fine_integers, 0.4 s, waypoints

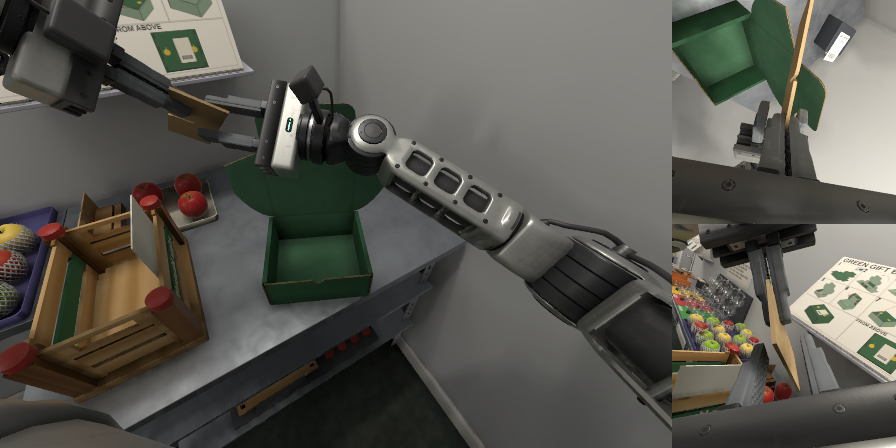R 409 249 352, -8 99 11, 78 -1 63, 33. L 388 272 379, 58 -39 -72, 78 -1 63, 2. Base. Head 13 46. Camera 119 18 498, 68 15 -72, 22 -98 0
40907,24887,35216,-6735,-15915,-17116,3328,38774,27212,37934,18095,15613,2569,225,0,0,0,2196,8006

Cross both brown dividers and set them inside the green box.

40917,24769,35253,-6746,-15908,-17128,416,38773,27172,37953,18094,15614,2573,0,-2,2,-3,2188,8006
